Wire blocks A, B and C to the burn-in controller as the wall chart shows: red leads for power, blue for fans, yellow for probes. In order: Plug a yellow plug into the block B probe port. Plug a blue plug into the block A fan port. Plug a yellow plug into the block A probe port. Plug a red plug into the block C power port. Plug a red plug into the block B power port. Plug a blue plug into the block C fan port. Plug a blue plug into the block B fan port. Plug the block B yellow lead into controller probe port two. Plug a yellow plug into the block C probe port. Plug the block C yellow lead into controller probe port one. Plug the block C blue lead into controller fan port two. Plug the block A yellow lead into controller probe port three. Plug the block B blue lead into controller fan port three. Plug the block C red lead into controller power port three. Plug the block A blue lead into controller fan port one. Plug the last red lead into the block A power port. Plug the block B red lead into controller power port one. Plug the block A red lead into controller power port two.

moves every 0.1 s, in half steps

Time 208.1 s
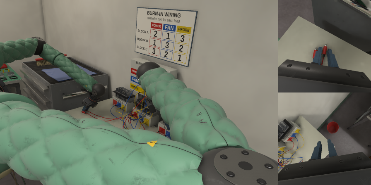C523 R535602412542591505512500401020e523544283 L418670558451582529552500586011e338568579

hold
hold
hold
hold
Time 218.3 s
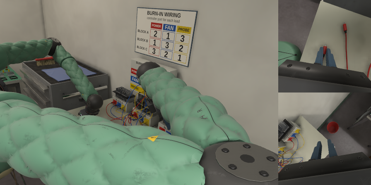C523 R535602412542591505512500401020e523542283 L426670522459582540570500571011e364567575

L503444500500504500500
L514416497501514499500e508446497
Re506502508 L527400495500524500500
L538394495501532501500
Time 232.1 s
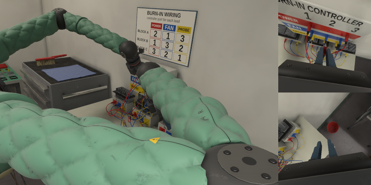C523 R535602412542591505512500401020e523542284 L515595516540583539569500427011e387523560

L531500522
L514498514
L503498506500500500500
hold
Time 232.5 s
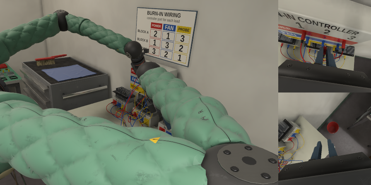C523 R535602412542591505512500401020e523542284 L520595519542583538567500426011e388525559

hold
hold
hold
hold
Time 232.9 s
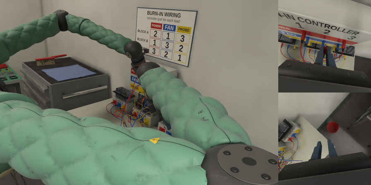C523 R535602412542591505512500401020e523542284 L520595519542583538567500426011e388525559

L499498510
L500498520
L505496521
L507496515
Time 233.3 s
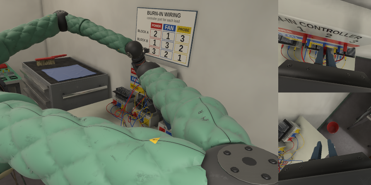C523 R535602412542591505512500401020e523542284 L521596522542583538567500426011e388525560

L510498510
L509498508
L509496511
L509496511
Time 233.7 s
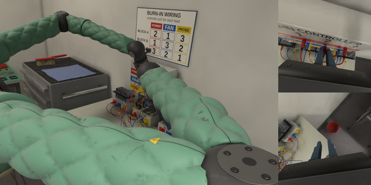C523 R535602412542591505512500401020e523543283 L524596525541583538567500426011e389526559

L512496514
L514496517
L514496517
L509498511
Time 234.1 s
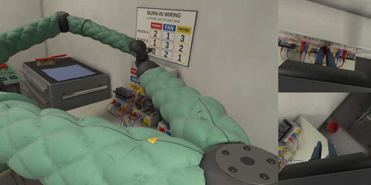C523 R535602411542591505512500401020e523542284 L525595526541584537567500426011e390527559

hold
hold
hold
L503498506
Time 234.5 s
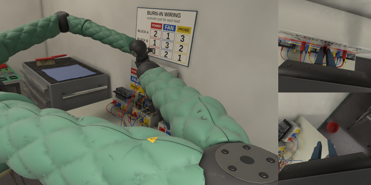C523 R535602412542591505512500401020e523542284 L525595526540584537567501426011e390527559

L500498503
L497498500501502496500
hold
L496498499
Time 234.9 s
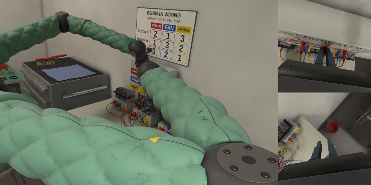C523 R535602412542591505512500401020e523542284 L525595526542583537567500425011e389527559

hold
hold
L497498500500500500510
hold
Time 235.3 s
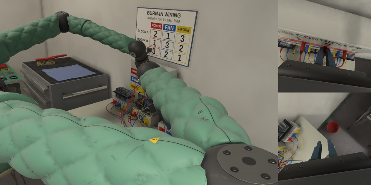C523 R535602412542591505512500401020e523543284 L525595526542583538567500426014e389527559

hold
hold
L497496500
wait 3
L489474492
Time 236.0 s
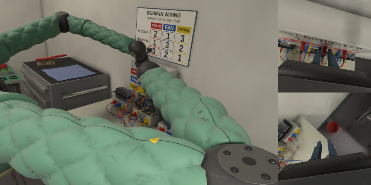C523 R535602412542591505512500401020e523543283 L525596526542583538567500425021e389527559

L474454483
L450440474500498500500
L427446474499496501500
L404460490499492501500e448478516
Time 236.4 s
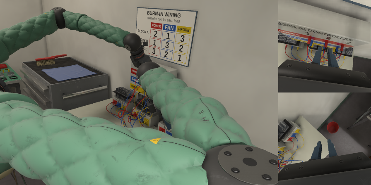C523 R535602412542591505513500401020e523543283 L516585522541583538568500426021e383521561

L387484507497488503500e434486522
L384500521497484503500e427496527
L386506529496484504500e425506528
L386508531496484504500e424512527
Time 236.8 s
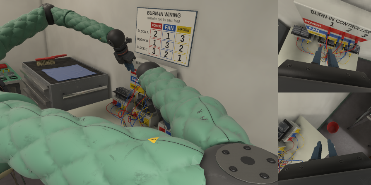C523 R535602412542591505512500401020e523542284 L493584525536584540574500433021e365518566

L386512534496484504500e416514527
L386514537497484503500e411518525
L387514538497484503500e413520521
L387518541496482504500e413522518
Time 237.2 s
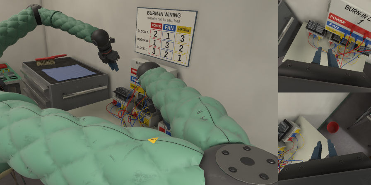C523 R535602412542591505512500401020e523543283 L469587532530585542581500442021e344521572

L389518543496482504500e410526515
L392518543494482503500e404528513
L390520544494482503500
L390520544497484503500
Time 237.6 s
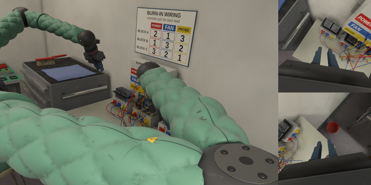C523 R535602412542591505513500401020e523543283 L446591541523588542588499453021e321526574

L393518544497484503522
L393520544497482503500e398536496
L395520543496484501536e398534487
L393522547496484501500
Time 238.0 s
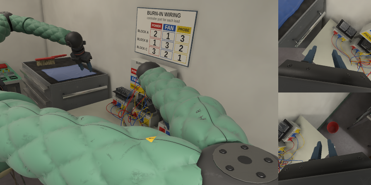C523 R535602412542591505513500401020e523543283 L424596551517589543593499464063e297534573

L397522545494484503523
L404520544497484503500
L414516537497486503523
L435512526499490501500
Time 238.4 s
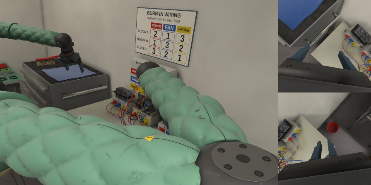C523 R535602412542591505512500401020e523543283 L404601560511590542597500474107e275545568

L456508519499492501500
L478504509
L493500502500498500500
hold
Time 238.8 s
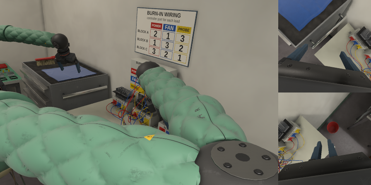C523 R535602412542591505512500401020e523543284 L398602563510591541597500478108e269549565

L499496499
hold
hold
hold
L500496497
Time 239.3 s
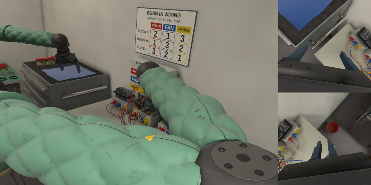C523 R535602412542591505512500401020e523543284 L398602563510591541598500478108e269549565

hold
hold
hold
hold
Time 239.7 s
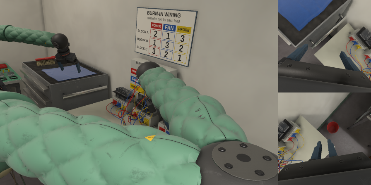C523 R535602412542591505512500401020e523543284 L398602563510591541598500478108e269549565

hold
hold
hold
hold
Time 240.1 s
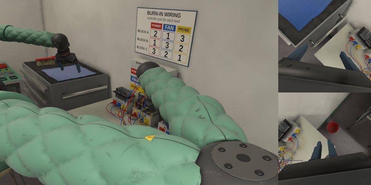C523 R535602412542591505512500401020e523543283 L398602563510591541598500478108e269549565

done
